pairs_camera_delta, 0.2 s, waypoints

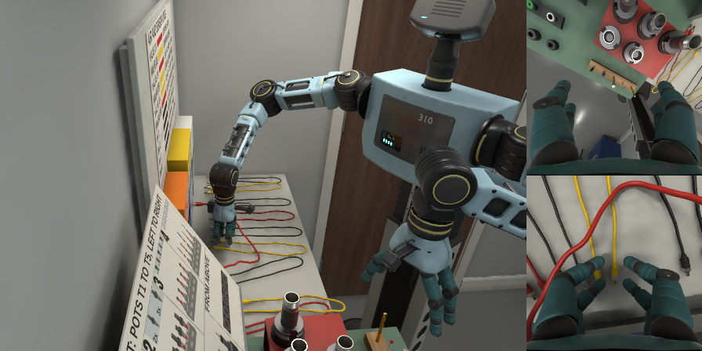R -119 193 1246, -3 87 49, -11 49 -87, 24, tips 19 -20 131, 19 20 131, -19 20 131, -19 -21 131. L 232 193 638, -5 87 50, -60 -42 68, 112, tips 19 66 131, 19 -66 131, -19 -66 131, -19 66 131. Base. Camera 1646, 5 -87 -49

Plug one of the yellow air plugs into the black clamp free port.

R: position x=+0 y=+21 z=+7 rotation rx=+0.0 ry=-0.4 rz=-0.3 grip=+1 thumb thumb_x=+0 thumb_y=+0 thumb_z=+0 index index_x=+0 index_y=+0 index_z=+0 middle middle_x=+0 middle_y=+1 middle_z=+0 ring ring_x=+0 ring_y=-1 ring_z=+0 | L: position x=+0 y=+0 z=+0 | base forward=+0 left=+0 turn_left=+0.0
